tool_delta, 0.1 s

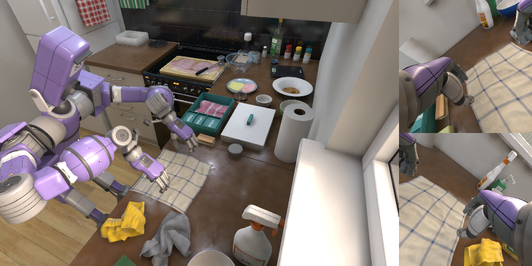R -182 673 501, 2 100 -1, 89 -2 -45, 45, tips 15 17 124, 21 77 125, 4 77 125, -13 78 121. L -96 674 667, 1 100 -1, -89 2 45, 46, tips 15 -17 124, 21 -77 126, 4 -77 126, -13 -78 122. Base. Camera 754, -3 66 75, 100 5 0

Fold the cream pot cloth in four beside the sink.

R500500518500500500501t500500500i500500500r500500500 L500500518t500500500i500500500m500500500r500500500
